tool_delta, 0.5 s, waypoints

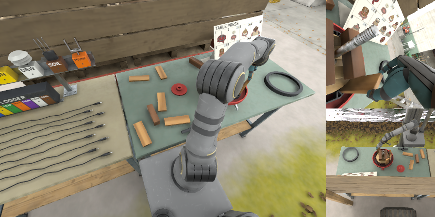R 441 442 514, 23 96 -14, 55 -1 84, 29, tips 13 10 105, 12 66 106, 5 38 53. Base. Camera 638, 0 82 57, 100 0 0

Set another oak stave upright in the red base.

R500500500500500500509t500494500i500506500m500500500 B500500500
